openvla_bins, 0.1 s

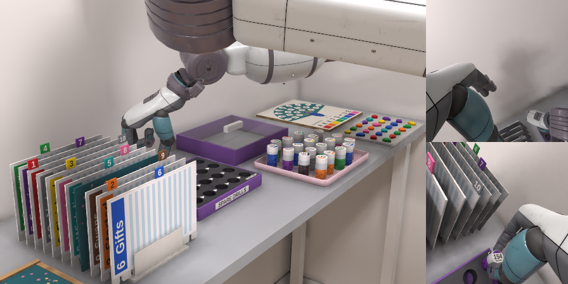R -138 48 1234, 0 94 33, -100 -3 8, 9, tips 22 37 153, 24 78 154, 9 55 79. L -91 -352 1009, 0 94 33, 82 19 -54, 119, tips 22 14 152, 30 -130 154, 6 -130 154. Camera 1325, 0 -94 -33

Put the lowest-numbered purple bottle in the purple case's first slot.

128 134 130 128 128 128 0 129 125 129 128 131 130 128 129 128 128 128 128 128 128 128 255 128 128 128 128 128 128 128 128 128
